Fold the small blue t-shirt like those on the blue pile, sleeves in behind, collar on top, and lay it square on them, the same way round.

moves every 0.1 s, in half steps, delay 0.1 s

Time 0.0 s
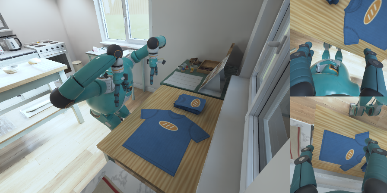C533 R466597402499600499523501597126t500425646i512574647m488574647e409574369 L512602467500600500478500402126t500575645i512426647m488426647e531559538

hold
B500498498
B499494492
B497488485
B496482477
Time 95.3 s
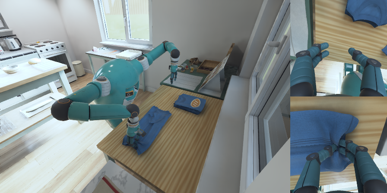C533 R478665376496600493444492418001t500488645i512506647m488506647e411583360 L557634513500600500458500409050t500534645i512467647m488467647e550578586

Rm500474485
hold
Rt500530481i500476486
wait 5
R500500502
R501490504502500500500
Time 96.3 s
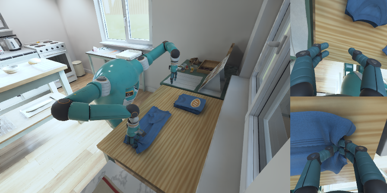C533 R478665376496600493444492418000t500491644i512505646m488504646e412583360 L557634513500600500458500409050t500534645i512467647m488467647e550578586

R501478506504500499500
R504468507504500497500t500529481
R506460511504500497500
R509456513505500497500
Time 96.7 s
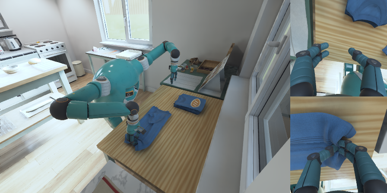C533 R479658378498600496444495418000t500491644i512504646m488503645e410582361 L557634513500600500458500409050t500534645i512467647m488467647e550578586

R509456514505500497500
R509458516505500497500
R512460520502500500500
R512462520498500502500
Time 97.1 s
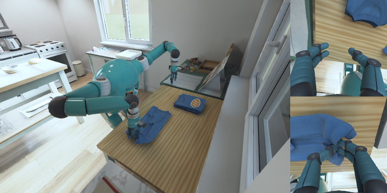C533 R481650381500600499443499418000t500491644i512504646m488503645e409580361 L557634513500600500458500409050t500534645i512467647m488467647e550578586

R515462523495500503500
R517464525493500506500
R520464529491500506500
R521464531491500508500
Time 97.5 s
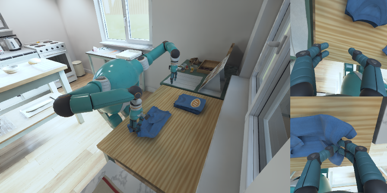C533 R484642386496600494444493418000t500491644i512504646m488503645e416578361 L557634513500600500458500409050t500534645i512467647m488467647e550578586

R521466532491500508500e553480501
R521468532491500506500e555476507
R523472534493500506500
R524474536493500506500
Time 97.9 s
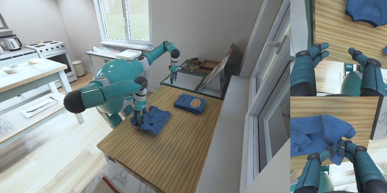C533 R489634394491599487444484418000t500491644i512504646m488503645e430573362 L557634513500600500458500409050t500534645i512467647m488467647e550579586

R524478536491500506500
R524480536489500506500
R524482538489500508500
R524484540489500508500
